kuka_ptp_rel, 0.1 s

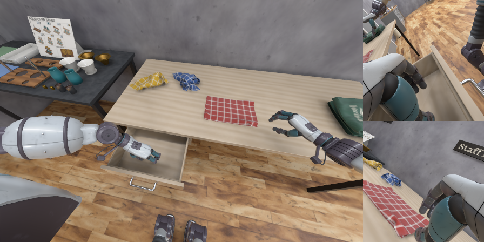R joints 29 82 -37 107 27 14 41, 640 -405 899, 50 35 -79, 65 46 61, 32, tips 21 32 153, 30 84 155, 6 84 155. L joints 60 80 -80 129 93 -35 -58, 358 236 783, 0 -7 -100, -4 100 -7, 55, tips 21 -21 153, 30 -96 155, 6 -96 154. Torso joints 484. Base. Head 11 54. Camera 184 14 1437, 57 12 -81, 20 -98 0

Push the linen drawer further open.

R: PTP_REL {A1 -0.19, A2 0.23, A3 0.38, A4 0.23, A5 0.37, A6 -0.02, A7 -0.24}
R: GRIP(31.9)
L: PTP_REL {A1 0.32, A2 -0.57, A3 -1.58, A4 -0.99, A5 -0.36, A6 0.73, A7 -0.85}
L: GRIP(55.1)
SET_torso({t1 -1.4})
